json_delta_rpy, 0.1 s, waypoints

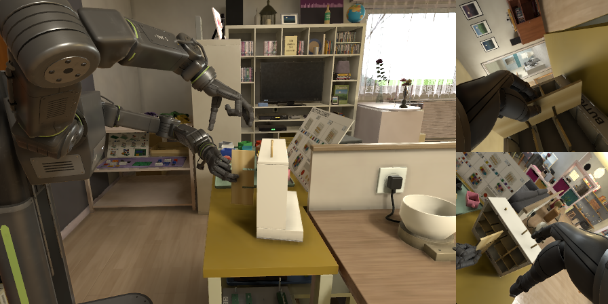R 485 -230 1082, 8 -2 -100, 99 -7 8, 81, tips 13 -11 103, 20 89 104, 5 90 105, -8 34 56, -18 32 50. L 519 -149 906, 77 -47 -42, 50 87 -5, 1, tips 12 -32 104, 20 -45 105, 5 -45 105, -9 -35 47, -18 -35 43. Base. Camera 304 -877 1200, 25 93 -27, 96 -26 -2

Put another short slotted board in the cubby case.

{"right": {"position": {"x": 0.2, "y": 1.0, "z": -0.3}, "rotation": {"roll": 0.4, "pitch": 0.2, "yaw": 0.4}, "thumb": {"thumb_x": -0.1, "thumb_y": 0.3, "thumb_z": 0.1}, "index": {"index_x": 0.1, "index_y": 0.0, "index_z": 0.0}, "middle": {"middle_x": -0.9, "middle_y": 0.0, "middle_z": 0.0}, "ring": {"ring_x": -0.1, "ring_y": 0.1, "ring_z": -0.2}, "little": {"little_x": 0.2, "little_y": 0.0, "little_z": -0.1}}, "left": {"position": {"x": 7.4, "y": -4.5, "z": -1.1}, "rotation": {"roll": 0.1, "pitch": 0.1, "yaw": -0.1}, "grip": 0.00, "thumb": {"thumb_x": 1.8, "thumb_y": -10.4, "thumb_z": -3.8}, "index": {"index_x": -0.9, "index_y": 4.3, "index_z": -2.1}, "middle": {"middle_x": -0.4, "middle_y": 5.9, "middle_z": -2.9}, "ring": {"ring_x": 0.7, "ring_y": 0.7, "ring_z": 0.6}, "little": {"little_x": 0.4, "little_y": 0.0, "little_z": -0.1}}, "base": {"forward": 0.0, "left": -0.5, "turn_left": 0.0}}
